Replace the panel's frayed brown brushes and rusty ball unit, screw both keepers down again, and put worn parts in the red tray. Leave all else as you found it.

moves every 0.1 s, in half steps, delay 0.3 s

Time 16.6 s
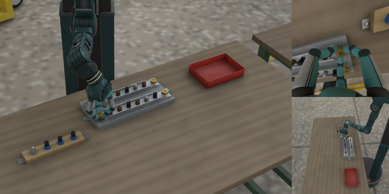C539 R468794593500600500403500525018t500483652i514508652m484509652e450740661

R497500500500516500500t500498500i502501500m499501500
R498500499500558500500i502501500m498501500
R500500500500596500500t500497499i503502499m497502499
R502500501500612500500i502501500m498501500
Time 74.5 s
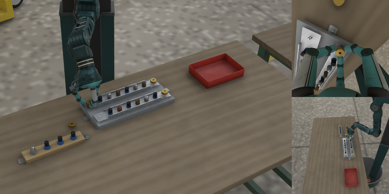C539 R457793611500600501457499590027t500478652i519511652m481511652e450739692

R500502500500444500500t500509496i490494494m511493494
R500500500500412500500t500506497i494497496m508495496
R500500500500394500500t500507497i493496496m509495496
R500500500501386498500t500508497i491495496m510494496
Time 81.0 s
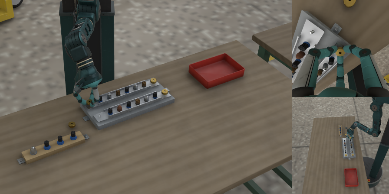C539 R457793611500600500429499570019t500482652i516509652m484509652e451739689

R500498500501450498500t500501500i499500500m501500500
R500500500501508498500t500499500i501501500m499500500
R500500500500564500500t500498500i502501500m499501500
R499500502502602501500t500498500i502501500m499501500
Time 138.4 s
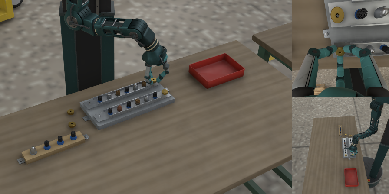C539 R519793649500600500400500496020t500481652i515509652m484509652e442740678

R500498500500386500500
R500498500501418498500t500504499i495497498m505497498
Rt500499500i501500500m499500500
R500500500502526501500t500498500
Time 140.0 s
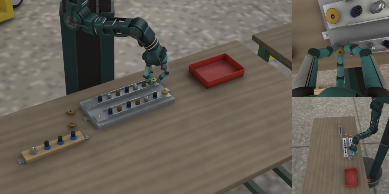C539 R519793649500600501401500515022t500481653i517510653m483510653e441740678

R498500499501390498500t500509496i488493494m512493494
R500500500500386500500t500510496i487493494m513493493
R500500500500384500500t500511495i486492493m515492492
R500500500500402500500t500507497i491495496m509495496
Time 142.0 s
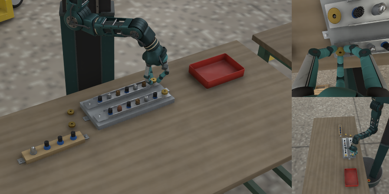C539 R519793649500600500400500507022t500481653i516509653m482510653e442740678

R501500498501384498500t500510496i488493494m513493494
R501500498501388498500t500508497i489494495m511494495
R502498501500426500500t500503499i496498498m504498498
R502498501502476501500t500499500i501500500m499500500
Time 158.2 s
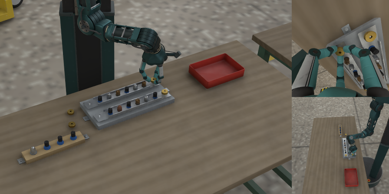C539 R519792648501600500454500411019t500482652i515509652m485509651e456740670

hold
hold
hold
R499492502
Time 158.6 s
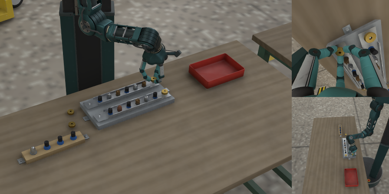C539 R519791649500600500456500410018t500482652i514508652m485509652e457740670

R500482503
R507474508500504500500i485490491
R517472514500508500500i486490492
R536480529500516500500i486490492
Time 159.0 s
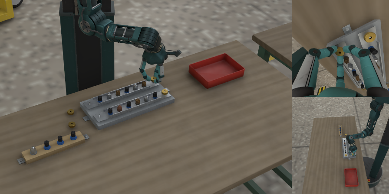C539 R519791649500600500456500410018t500482652i514508652m485509652e457740669

R550490540500520500500i486490492
R553502543500520500500i486490492
R547514538500520500500i486490492
R534534531500520500500i486490492
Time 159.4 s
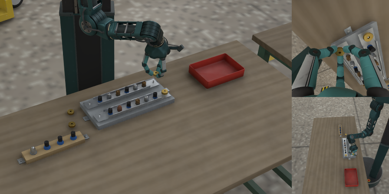C539 R521786651500600500452500412018t500482652i514508652m485509652e458740669

R524548522501520498500i486490492
R511552512501516498500i486490492
R505546504500512497500i486490492
R502534501i486489492
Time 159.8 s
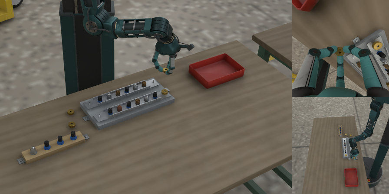C539 R532788659499600500440500420018t500482652i514508652m485509652e461740670

R500522500t500510496i489492494m510494495
R500510500500500500500t500503498i496497498m503498498
Rt500499500i501500500m499500500
Rt500499500i501501500
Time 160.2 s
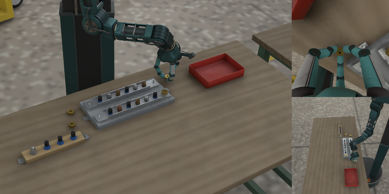C539 R534798662500600500431500427018t500482652i514508652m485509652e460740671

Rt500499500i502501500m499501500
Rt500498500i502501500m498501500
Rt500495500i505503500m495503500
Ri505503500
hold
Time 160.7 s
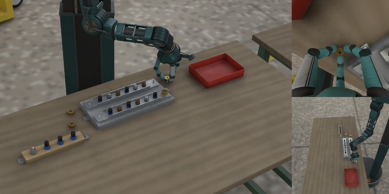C539 R534800662500600500431500427023t500479653i516509652m483510652e460740671

hold
hold
hold
R500484500500502500500t500502500i499499500m501499500
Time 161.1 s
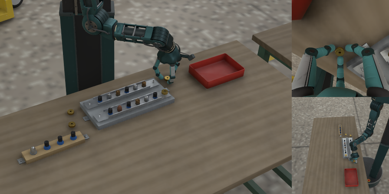C539 R534800662500600500431500427034t500475653i521512652m478513652e460740671

R498468499500508500500t500506498i493496498m506496498
R498454496500518500500t500502500i498499500m501499500
R499448492500530500500t500499500i501500500
R498450480500536500500
R496460471500538500500
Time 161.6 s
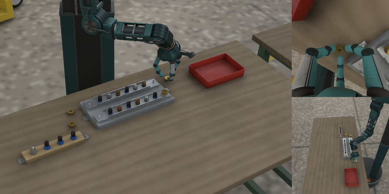C539 R534795661500600500429500430027t500478652i518511652m481511651e459740671

R495474462500536500500
R496486458500536500500
R494494457500536500500
R492498455499536502500
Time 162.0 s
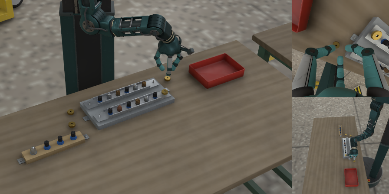C539 R533786657500600500413500451031t500476652i520512652m480512652e457740671

R494500454499538502500
R495500452500538500500
R493500451500536500500
R492500450500536500500
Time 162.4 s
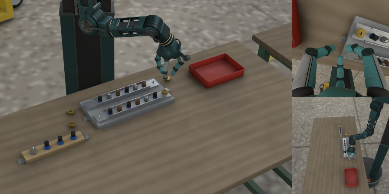C539 R532785647500600500403500475031t500476652i521512652m480512652e457740671

R492500450497534500500
R492502452497530500500
R496506466500520500500
R498510483500510500500
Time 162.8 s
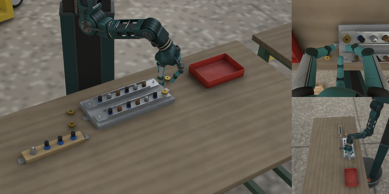C539 R531785637500600501400500502031t500476652i521512652m480512652e457740670

R499508492
hold
hold
hold
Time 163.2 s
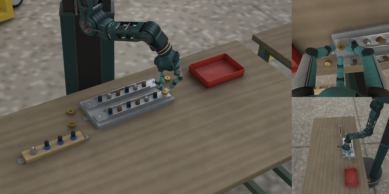C539 R530786631500600501401500515031t500476652i521512652m480512652e458740669

R500510503
R500520503
R499526502
R500526500
R500522500
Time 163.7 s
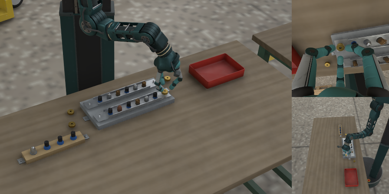C539 R530788631500600500401500514031t500476652i521512652m480512652e458740669

R500516500
hold
hold
hold
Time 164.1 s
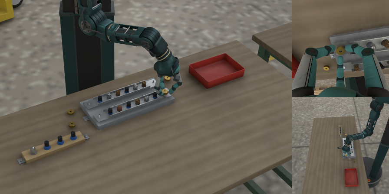C539 R530793631500600500401500514031t500476652i521512652m480512652e457740669

R500500500t500505500i496498500m504498500
Rm508496500
Rm503498500
Rt500505500i496498500m504498500
Rt500500501i496498500m499500500
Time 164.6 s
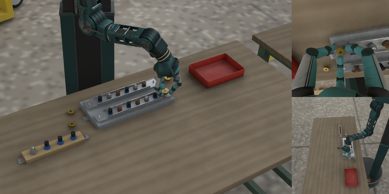C539 R530793631500600500401500514027t500478652i519511652m481511652e457740669

Rt500502499i498499499m503499499
Rt500506497i492495496m509495496
Rt500510495i489494494m512493494
hold
R500502500
Ri489494494
Rm511494494
Rt500509496i488493494m512493494
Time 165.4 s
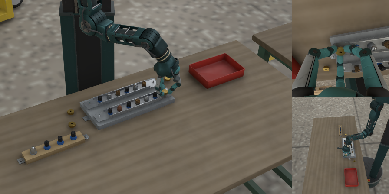C539 R530793631500600500401500514019t500482652i516509652m485509652e457740669

hold
Ri487493493m512493493
Rt500515492i480489488m519489488
R500500500500502500500t500519490i476486484m524486484
R500500500500478500500t500520489i475486483
R498500499500432500500m524486483
R498500499500398500500i474485482m525486483
R498500499500386500500t500521488i473484481m526485482
R501500498500384500500
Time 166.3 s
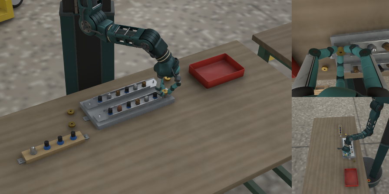C539 R530794631500600500400500503017t500483651i516509651m486508651e457740669

R501500498502384501500
R501498498503408500500t500510495i485492492m514492492
R501498498503452500500t500499500i499500500m501500500
Rt500499500i501500500m499500500
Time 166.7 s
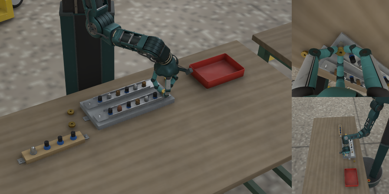C539 R530794631500600499429500429017t500484651i516509651m486508651e465738662

Rt500499500i501501500m499500500
R501500498499526502500t500499500i502501500m499500500
R501500498499570502500t500498500m499501500
R500500500500602500500t500498500i502501500m499501499
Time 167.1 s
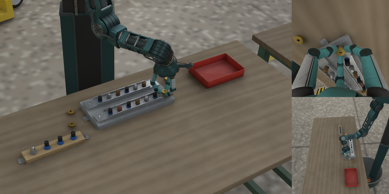C539 R530793631500600501455501411021t500481652i517510652m484509652e471736657

R499500502500614500500i501500500
R499500502500616500500
R499500502498616499500
R502500501498590499500t500503500i497498500m502499501
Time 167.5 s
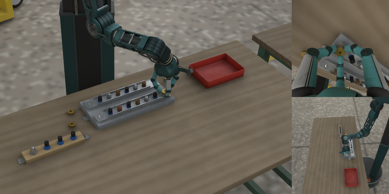C539 R530793631499600501416500446025t500479652i519511652m482510652e465738661

R502500501498544499500t500504501
Ri497498500
Ri501500500m504498500
R500502500500476500500t500507496i490494495m510494495
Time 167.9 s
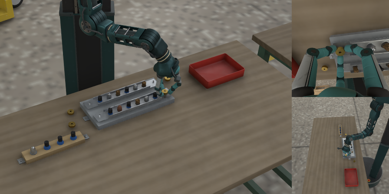C539 R530793631500600500401500514024t500480652i518510652m483510652e458740669

R499502502500432500500t500516491i479488488m520488488
R500500500500398500500t500520488i474485483m525486483
R500500500502386501500t500518491i478487487m520488487
R501500498500384500500t500520489i476486484m522487484
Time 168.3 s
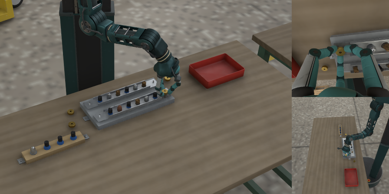C539 R530793631500600500400500503020t500482652i517510652m485509652e458740669

R501498498501384498500t500522488i474485482m525486482
R502498501501408498500t500511495i486492493m513492493
R502498501502452501500t500499500i500500501m500500501
Ri501500500m499500500
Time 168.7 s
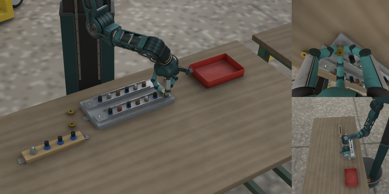C539 R530794631500600499429500429018t500483652i515509651m486508651e465738662

Rt500498500i501501500m499500500
R502500501500526500500t500498500i501501499m499501499
R500502500500570500500t500497499i502501499m498501499
R500502500500604500500t500498500
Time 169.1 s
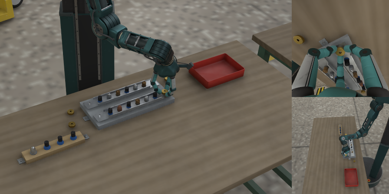C539 R530793631500600500455500411022t500481652i517510652m484509652e471736657

R499500502500616500500
R499498502498616499500m499501500
R500498500497614500500t500499501i501500501m498501501
R502498501498588499500t500504500i498499501m502499501
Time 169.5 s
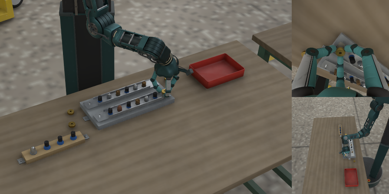C539 R530794631500600501416500446026t500478652i519511651m482510651e465738661

R502500501498544499500t500504500
Rt500505500i496498500m503498500
R500502500500502500500t500499500i496498500m504498500
R498500499500476500500t500499500i499500500m504498500
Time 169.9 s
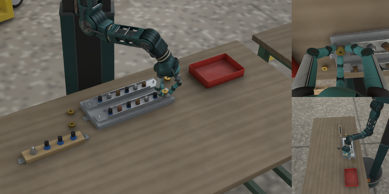C539 R530793631500600500401500513026t500480652i519511652m482511652e458740669

R497500500502432501500t500509496i490494495m510494495
R500502500502398501500t500518492i480488488m519489488
R501500498500386500500t500523488i473485482m525485482
R501498498501384498500t500522487i472484480m525485481
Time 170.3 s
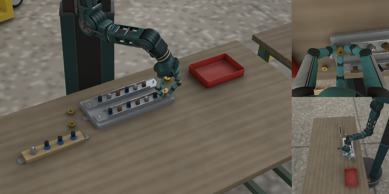C539 R530793631500600500400500503022t500480653i517510653m484509653e457740669

R503498497501384498500t500521488m525486482
R503498497501408498500t500511495i485491492m513492492
R504498498500452500500t500499500i500500501m500500501
R503498500t500499500i501500500m499500500
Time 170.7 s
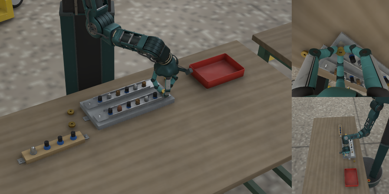C539 R530794631500600500429500429017t500483651i516509652m486508651e465738662

R503498500t500498500i502501500m499500500
R503500500502526501500t500498500i502501499m499500499
R501500498502570501500t500497500i502501499m499501499
R498500499500602500500i502501500m499501499
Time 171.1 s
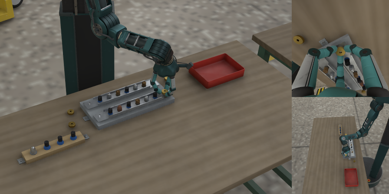C539 R530793631500600500455500411022t500481652i517510653m484509652e470736657

R499500502500614500500
R499500502500616500500
R499500502498614499500
R502498501498590499500t500504500i497498500m502499501
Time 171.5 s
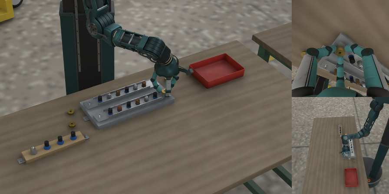C539 R530793631499600500416500446026t500478652i519511652m482510651e465738661

R502498501498544499500
Rm503499501
R500502500500500500500t500504500i496498500m504498500
Rt500503499i495497498m505497498
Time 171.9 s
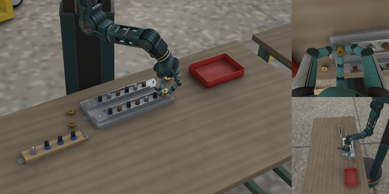C539 R530793631500600500401500513024t500480652i519511652m482510652e458740669

Rt500512494i484491491m516491490
Rt500520489i475486483m526485482
R500502500500476500500t500519489i476486484m524486483
R499500502500432500500t500516492i479488488m521488487
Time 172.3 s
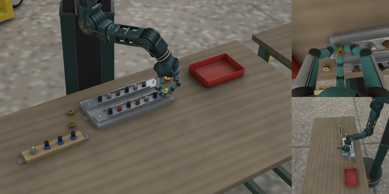C539 R530793631500600500401500515021t500482652i517510652m484509653e457740669

R499500502500398500500t500514492i482489489m519489488
R500500500502386501500t500513493i483490490m517490489
R500500500500384500500t500513494i484490491m516490491
R500500500500384500500t500512494i484491491m516491491
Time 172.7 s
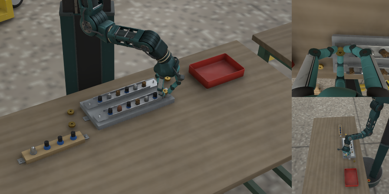C539 R530793631500600500401500483018t500483651i516509651m485508651e459740668

R500500500500408500500t500506497i492495496m508495496
R500500500502452501500t500500499i499500500m501500500
R500500500502510501500t500499500i501500500m499500500
R500500500500568500500t500498500i501501500
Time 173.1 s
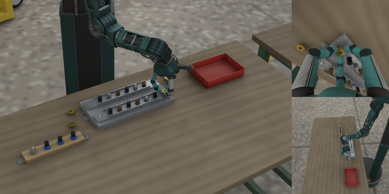C539 R530793631500600500445500416019t500483651i516509651m485509652e468737659

R499500502500604500500t500498500i502501500m499501499
R499500502500614500500t500498500
R500500500498616499500
R500500500498616499500
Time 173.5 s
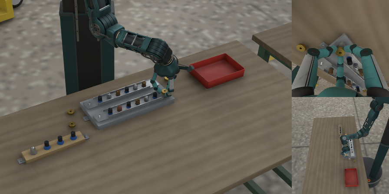C539 R530793631500600500430500429023t500481651i517510652m483510652e468737659

R502498501498590499500t500503501i497498501m502499501
R502498501500544497500
R500500500500512500500t500503501
Rt500501500i499499499m500500501
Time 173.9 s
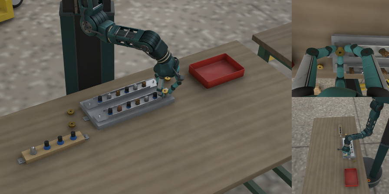C539 R530793631500600500400500503025t500479651i519511652m482510651e459740668

R500502500500476500500t500505497i493496496m506497497
R499502502500432500500t500510495i487493493m512493493
R500500500500398500500t500513494i483490491m516491491
R500500500500386500500
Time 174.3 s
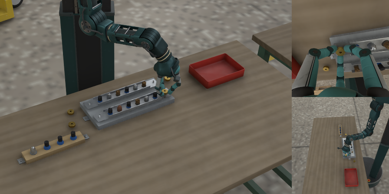C539 R530793631500600500401500512022t500481653i517510653m483510653e457740669

R500500500500384500500
R501500498500384500500
R501498498503410500500t500506497i492495496m507496496
R501498498503454500500t500499500i499500500m501500500
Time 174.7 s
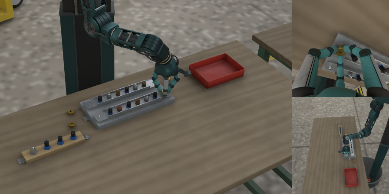C539 R530793631500600500417500444018t500483652i516509652m485509651e463739664

R501500498500512500500i501500500m499500500
R500500500499570502500t500498500i501501500m499500500
R500500500499604502500t500498500i502501500m499501500
R499500502500614500500t500498500i503502500m498501500
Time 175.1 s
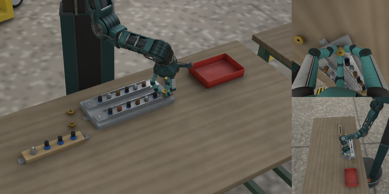C539 R530793631500600501454501411021t500482652i516509652m484509652e471736657

R499500502500616500500
R500500500500616500500t500498500
R503498500498590499500t500504500i496498500m503498500
R502498501498546499500
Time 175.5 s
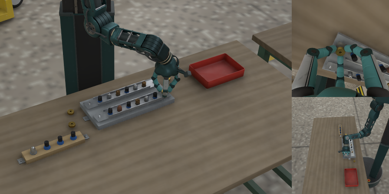C539 R530793631499600501407500464026t500479652i519511652m482510652e463739664

R500500500498514499500
Rt500502500i499500500m501500500
R499502502500474500500t500504498i493496497m506497497
R499502502500430500500t500508496i488493494m511494494
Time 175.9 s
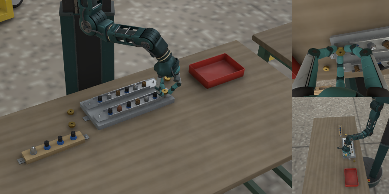C539 R530793631500600500401500515022t500481652i518510653m483510652e458740669

R499502502502396501500m511494494
R500500500502386501500t500509496i488493494
R500500500500384500500t500510495i487492493m512493494
R500500500501384498500t500511495i485491492m513492493
